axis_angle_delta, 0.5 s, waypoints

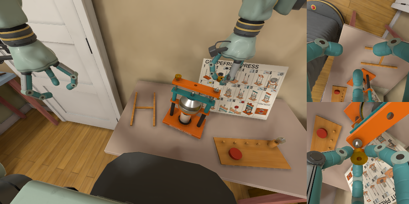R 503 -152 337, 1 0 -100, 100 4 1, 22, tips 0 -17 146, 17 10 146, -18 10 146. L 333 372 339, 1 0 -100, 64 77 0, 50, tips 0 33 133, 28 -16 134, -28 -16 134. Base. Camera 103 18 600, 67 14 -73, 20 -98 0

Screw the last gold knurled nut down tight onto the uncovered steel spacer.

right position: 0.0 -0.2 -0.5; gripper: 0.8; thumb: 0.0 1.2 -0.6; index: -1.6 -0.7 -0.8; middle: 1.6 -0.8 -0.8
left position: 0.0 0.0 0.0; gripper: 5.0; thumb: 0.0 0.0 0.0; index: 0.0 0.0 0.0; middle: 0.0 0.0 0.0
base: 0.0 0.0 0.0
